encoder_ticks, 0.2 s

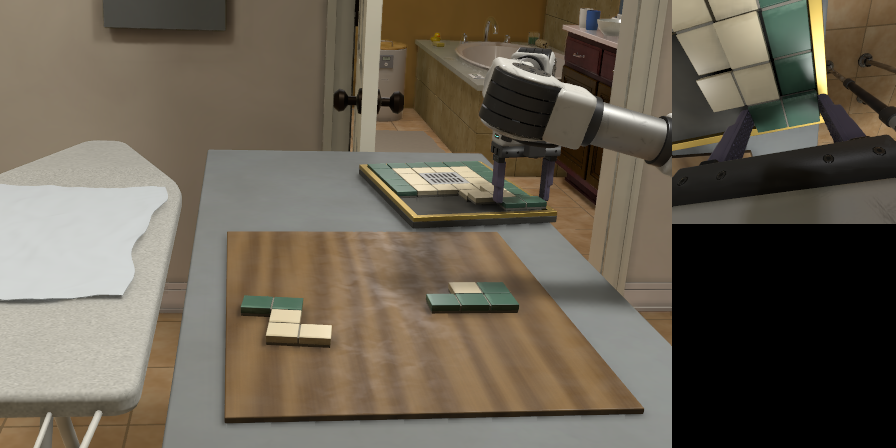R joints 5 103 85 119 76 88 -34, 411 -379 45, -1 1 -100, -100 0 1, 78. Torso joints 570. Base. Camera 1121 1035 495, -24 -92 -32, -97 24 4
2101,3220,3019,3403,2910,3048,1659,78,570,0,0,2048

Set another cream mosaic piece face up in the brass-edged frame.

2102,3218,3024,3406,2916,3045,1658,65,570,0,0,2048
